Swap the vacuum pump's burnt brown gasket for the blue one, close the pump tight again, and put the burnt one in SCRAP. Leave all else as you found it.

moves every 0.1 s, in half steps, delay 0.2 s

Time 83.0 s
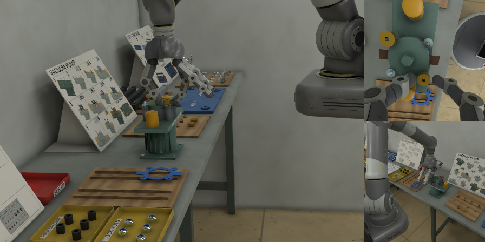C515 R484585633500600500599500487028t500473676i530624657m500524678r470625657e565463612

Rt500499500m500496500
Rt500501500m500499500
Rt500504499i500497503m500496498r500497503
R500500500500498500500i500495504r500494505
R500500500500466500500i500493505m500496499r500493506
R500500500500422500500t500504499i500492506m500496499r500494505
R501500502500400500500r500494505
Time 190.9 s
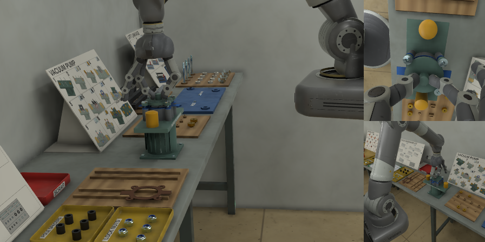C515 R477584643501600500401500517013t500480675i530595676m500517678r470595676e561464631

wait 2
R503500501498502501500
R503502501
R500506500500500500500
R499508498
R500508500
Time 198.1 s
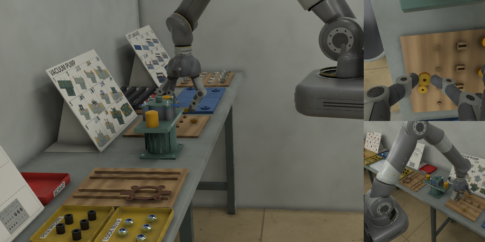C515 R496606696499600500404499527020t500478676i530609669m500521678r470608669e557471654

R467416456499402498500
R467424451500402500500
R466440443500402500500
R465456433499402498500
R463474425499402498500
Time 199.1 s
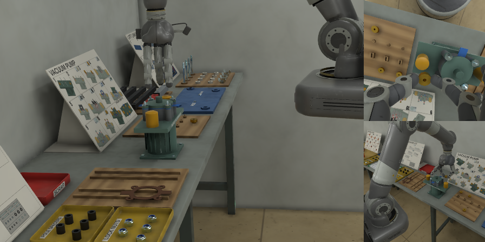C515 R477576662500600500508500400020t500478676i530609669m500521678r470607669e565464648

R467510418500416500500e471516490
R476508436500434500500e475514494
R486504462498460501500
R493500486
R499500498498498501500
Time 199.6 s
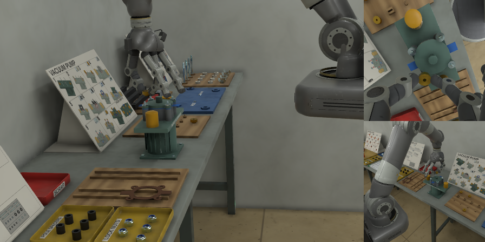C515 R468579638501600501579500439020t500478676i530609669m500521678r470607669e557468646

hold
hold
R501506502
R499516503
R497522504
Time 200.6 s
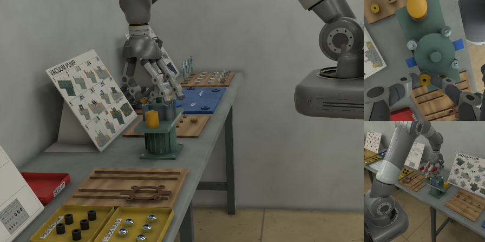C515 R467584637500600500578500437020t500478676i530609669m500521678r470607669e555470647

R502500499500602500500
R502500499500602500500
R500500500499602498500
R500500500500602500500
R502500499500602500500
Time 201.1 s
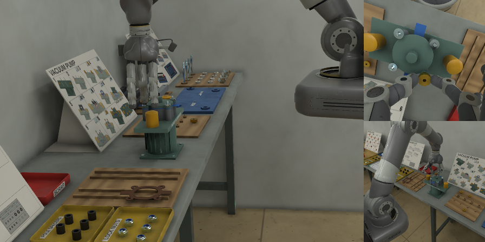C515 R467584637500600500493500400020t500478676i530609669m500521678r470607669e555469640

R502500499500602500500
R500500500500602500500
R500500500500600500500
R500500500500600500500
R501500502500602500500
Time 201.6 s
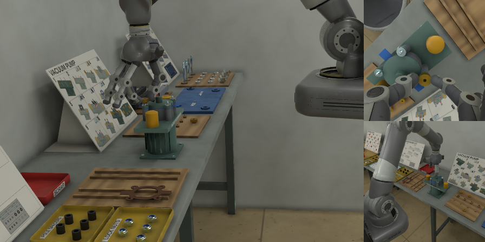C515 R467584637500600500412500452020t500478676i530609669m500521678r470607669e554468634

R500500500500602500500
R500500500500602500500
R501500502500602500500
R500500500500602500500
R500500500500602500500e498504468
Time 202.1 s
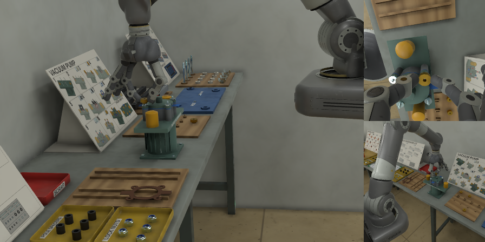C515 R467584637500600500412500547020t500478676i530609669m500521678r470607669e554469628

R501500502500602500500
R500500500500604500500
R501500502500606500500
R501500502500608500500
R500500500500608500500
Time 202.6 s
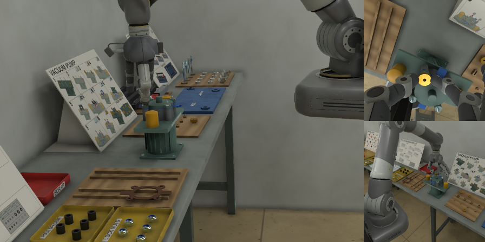C515 R467584637500600500492500600020t500478676i530609669m500521678r470607669e553470620

R500500500502606499500
R501500502502606499500
R501500502500606500500i500499500
R501500502500606500500t500501500m500498500
R501500502502606499500t500499500i500501500m500501500
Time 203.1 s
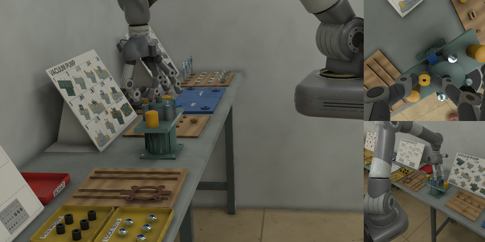C515 R467584637500600500582500557020t500477676i530609669m500521678r470607669e552472611

R500500500502574499500t500498500i500501500m500502500
R500500500500528500500
hold
hold
R502500499500454500500
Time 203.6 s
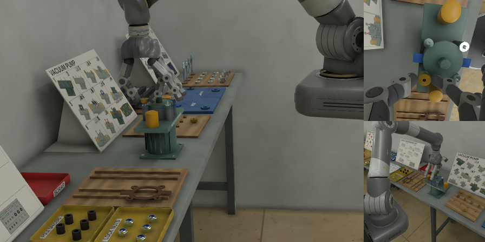C515 R467584637500600500599500485024t500475676i530609669m500523678r470607669e551475604

R504500498500408500500
R503498501500392500500i500503498r500503498
R501496502500392500500
R500498500500394500500
R500498500498392501500
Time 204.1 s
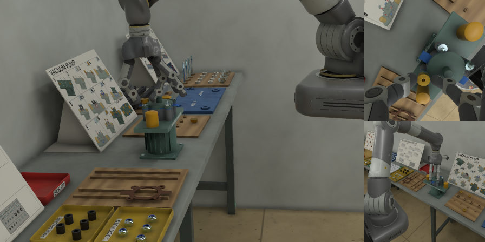C515 R467584637500600500591500540025t500474676i530609669m500523678r470608669e552472610

R500498500498392501500
R500498500500394500500
R500498500500394500500
R498498501500394500500i500501499r500501499
R498498501500396500500i500507495r500507495
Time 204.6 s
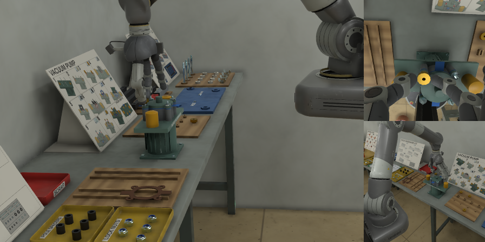C515 R467583637500600500511500599025t500474676i530611668m500523678r470610667e553469619

R500498500499398498500i500508493r500508495
R500500500499398498500r500506496
R500500500500398500500i500505496r500505497
R500500500500398500500i500505496m500501500r500505496
R500500500500400500500i500504497r500505496
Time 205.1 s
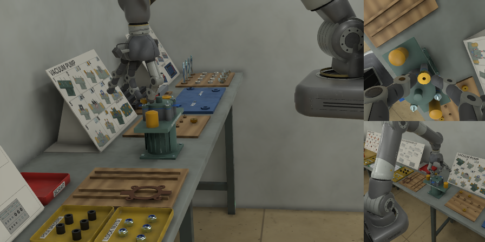C515 R467583637500600500421500561025t500475676i530617663m500523678r470618662e554469627

R500500500500400500500
R502500499500398500500i500502498r500502498
R502500499499398498500r500502499
R500502500499400498500i500502499
R500502500500400500500
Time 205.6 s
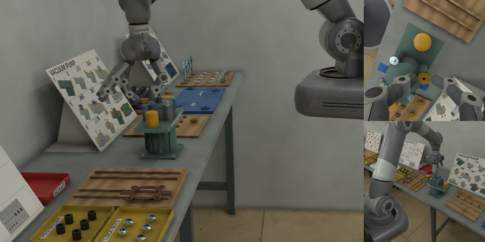C515 R467583637500600500406500467026t500475676i530623658m500524678r470623658e555468633

R502502499500398500500e501500515
R502500499500398500500
R500502500500398500500
R501502502500400500500
R502502499500400500500
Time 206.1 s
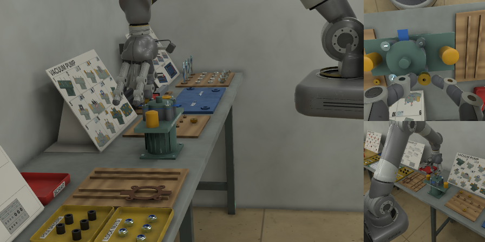C515 R467584637500600500477500403026t500475676i530625657m500524678r470625657e555469639

R502502499500400500500t500505500m500496500
R500502500500400500500t500501500
R500502500499408498500m500496500
R500500500500446500500m500495500
R500500500500484500500t500502500m500499500
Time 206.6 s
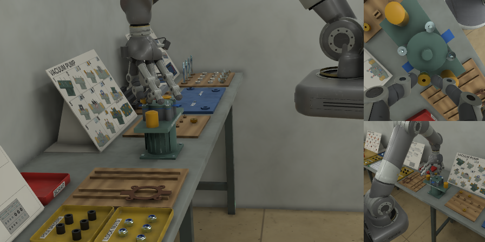C515 R467584637500600500568500427022t500476676i530625657m500521678r470624657e555470646

Rt500505498i500497503m500495498r500498502
R500500500i500494505r500495504
R500500500500512500500t500506498i500493506m500495498r500494505
R500498500500550500500t500505499i500494505r500494505
R500498500500586500500i500494505r500493506
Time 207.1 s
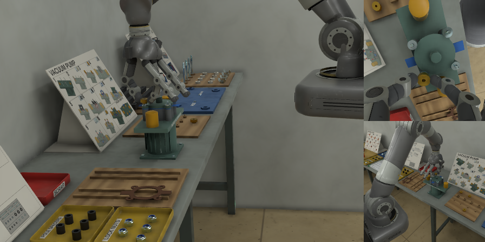C515 R467584637500600500584500445021t500476676i530622659m500520678r470623659e555470648

R499498498500600500500r500493505
R499498498500602500500i500498502r500497502
R500500500500602500500
R500500500500602500500r500498501
R500500500500602500500
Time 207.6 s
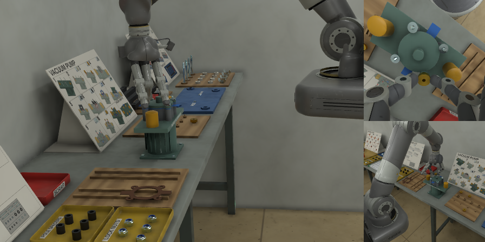C515 R467584637500600500523500403020t500476676i530615666m500520678r470612667e554469643

R500500500502602499500t500504499r500496503
R500498500502600499500r500496502
R500500500500600500500
R501500502501602502500
R499500503501602502500
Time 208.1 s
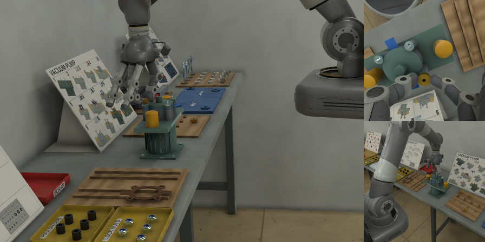C515 R467584637501600500431501428020t500477676i530613667m500520678r470610669e554469636

R498500501500602500500
R501500502500602500500e497502470
R501500502500602500500
R500498500500600500500
R501500502500602500500
